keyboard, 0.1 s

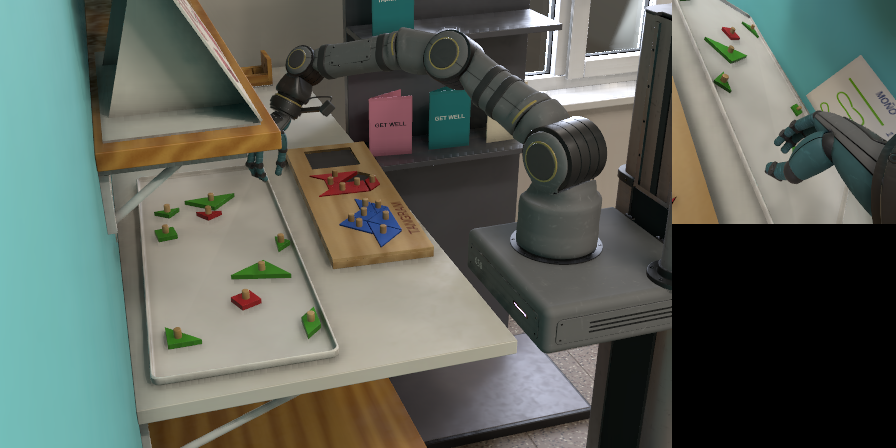R -147 659 1569, 0 100 0, -80 0 -61, 23, tips 13 22 105, 20 57 105, 5 57 105. Base. Camera 736, -1 44 90, 100 3 0

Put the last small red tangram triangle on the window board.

> a22 f5 s7 e5
